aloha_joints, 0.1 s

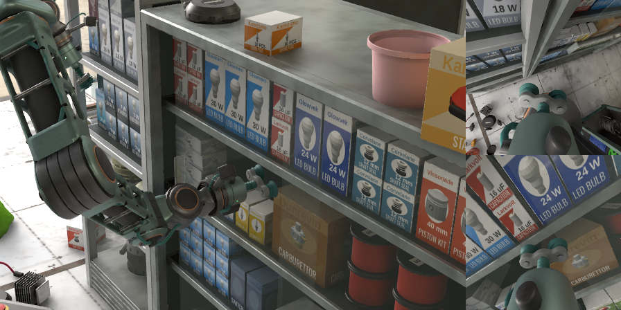R joints 156 128 -27 100 -52 0 -113, 441 -488 757, 98 -19 0, -18 -92 -34, 0. L joints 112 14 32 128 7 30 135, 417 52 815, 29 -45 -85, -70 -70 13, 40. Torso joints 651. Camera -546 -1381 1427, 64 64 -42, 71 -71 1
[1.946, 0.244, 0.552, 2.240, 0.123, 0.521, 2.350, 1.00, 2.725, 2.240, -0.466, 1.741, -0.905, 0.007, -1.970, 0.00, 0.651]

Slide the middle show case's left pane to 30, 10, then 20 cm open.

[1.946, 0.248, 0.551, 2.240, 0.121, 0.519, 2.345, 1.00, 2.729, 2.242, -0.472, 1.741, -0.903, -0.006, -1.978, 0.00, 0.651]
